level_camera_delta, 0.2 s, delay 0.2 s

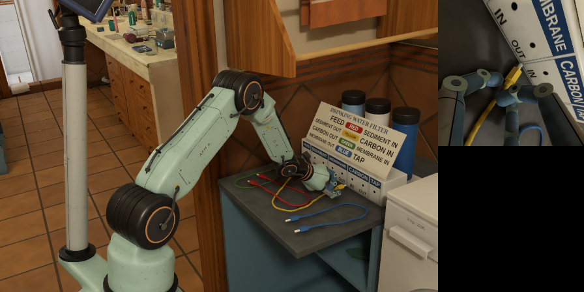R 337 750 1278, 71 60 36, 66 -39 -65, 17, tips 0 -20 141, -11 -6 122, -14 10 145. Base. Camera 1487, -3 41 91, 100 7 0

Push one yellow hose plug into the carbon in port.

R499505500499500500488t500511495i503502510m501489502 B500500500
